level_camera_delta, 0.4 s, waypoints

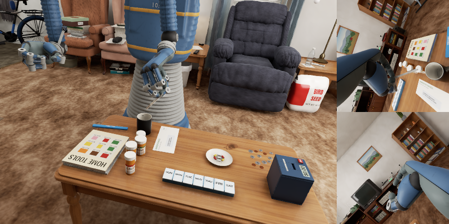R -475 287 913, 66 10 -75, -73 -18 -66, 20, tips 29 43 176, 31 107 178, 11 70 120, -18 65 107. L -2 423 935, 32 83 -46, 67 14 73, 0, tips 29 -61 176, 34 -85 179, 11 -72 101, -19 -69 90. Camera 671, 4 47 88, 100 -8 0

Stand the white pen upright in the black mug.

R500500500500500500501t500500500i500500500m500500500r499500500 L447501542474519462500t501491496i502509495m500500500r500500500
